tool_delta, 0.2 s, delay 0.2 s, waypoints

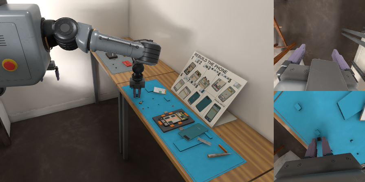R 21 736 1072, 0 100 0, 100 0 2, 20. L -566 682 1167, 0 100 0, 98 0 18, 94. Base. Camera 1572, 2 55 84, 100 -3 0

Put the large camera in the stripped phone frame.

R500500499500500501497 L500500499 B500500500
